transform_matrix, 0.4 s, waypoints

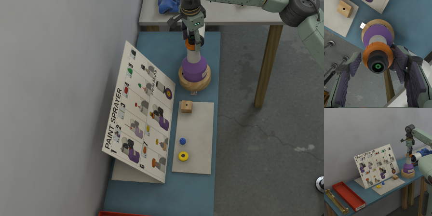R 813 -17 234, 0 0 -100, 83 -56 0, 63. Base. Camera 380 692 1143, 36 -39 -85, -85 -52 -12
matrix: 0.557 0.830 0.002 0.813 0.830 -0.557 -0.003 -0.017 -0.001 0.003 -1.000 0.234; gripper: 0.063
base: 0.000 0.000 0.000

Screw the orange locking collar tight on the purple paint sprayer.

matrix: -0.313 0.950 -0.004 0.813 0.950 0.313 -0.003 -0.017 -0.001 -0.005 -1.000 0.234
